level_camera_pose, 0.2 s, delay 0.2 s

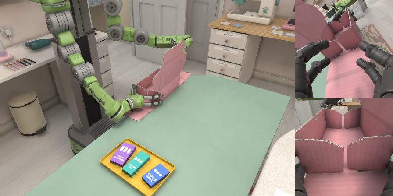R -15 682 1033, 59 17 79, 80 0 -60, 126, tips 18 -75 142, 18 81 141, -18 80 140, -18 -76 144. L 128 637 1306, -47 18 -86, -66 58 48, 51, tips 18 33 147, 18 -33 147, -18 -33 147, -18 33 147. Base. Camera 1517, -2 57 82, 100 3 0
R496670508559517579580500440126t500500500i500500500m500500500r500500500 L532659577453518414434558548051t500500500i500500500m500500500r500500500 B500500500

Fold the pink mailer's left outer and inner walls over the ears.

R496671508559517579580500440125t500507502i500484506m500472508r500535507 L526669588461513409467591527050t500499500i500501500
